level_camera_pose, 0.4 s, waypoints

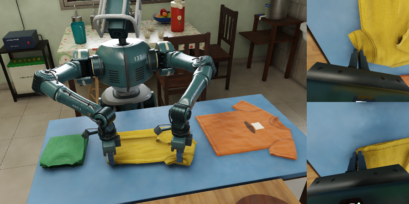R -196 755 796, 0 100 -5, -19 5 98, 4. L 77 739 785, 0 100 -4, 26 4 96, 6. Base. Camera 1578, -2 52 86, 100 4 0
R451689449500600495481505598004 L519685446500600496526504596006 B500500500

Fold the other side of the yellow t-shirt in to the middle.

R450686452502599488481512597007 L518676454500599487508513599007
